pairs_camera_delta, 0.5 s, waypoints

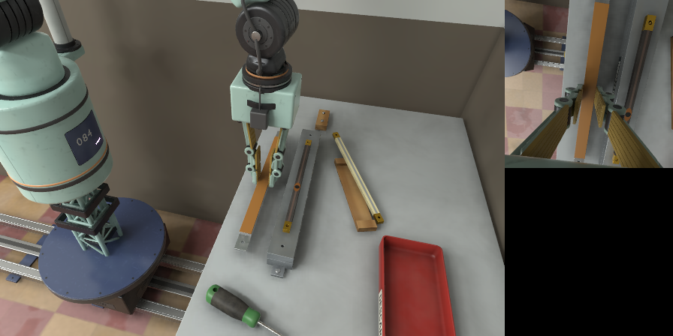R 28 13 797, 1 73 68, 96 18 -20, 24. Camera 600, -1 -73 -68

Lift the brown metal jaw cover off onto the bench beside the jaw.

position x=-1 y=+14 z=+13 rotation rx=+0.0 ry=-0.1 rz=+0.1 grip=-24
